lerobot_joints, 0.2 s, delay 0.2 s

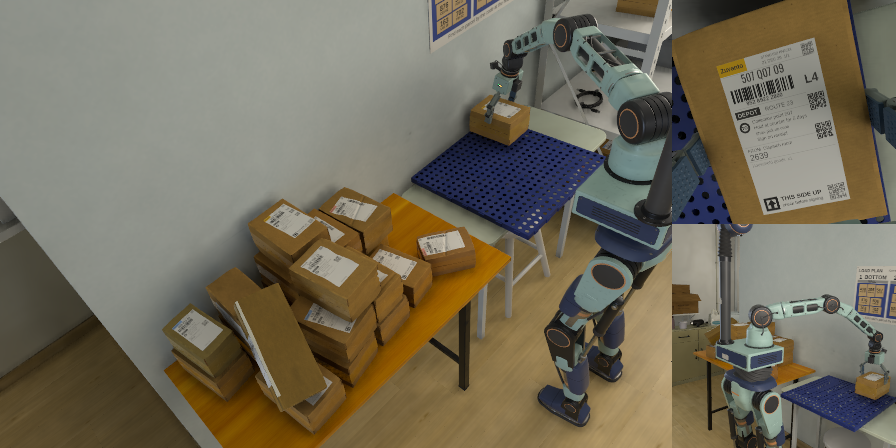R joints 32 74 4 52 1 46 -32, 652 -328 842, 18 0 -98, 0 -100 0, 133. Torso joints 452. Base. Camera -335 1191 2027, 60 -41 -68, -67 -72 -16
{"j1.pos": 31.6, "j2.pos": 74.0, "j3.pos": 4.3, "j4.pos": 51.7, "j5.pos": 1.5, "j6.pos": 45.6, "j7.pos": -31.7, "grip.pos": 96, "t1.pos": 451.5, "forward.pos": 0.0, "left.pos": 0.0, "turn_left.pos": 0.0}

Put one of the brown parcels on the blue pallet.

{"j1.pos": 30.9, "j2.pos": 79.3, "j3.pos": 4.0, "j4.pos": 45.4, "j5.pos": 1.3, "j6.pos": 46.7, "j7.pos": -31.2, "grip.pos": 93, "t1.pos": 451.6, "forward.pos": 0.0, "left.pos": 0.2, "turn_left.pos": 0.0}
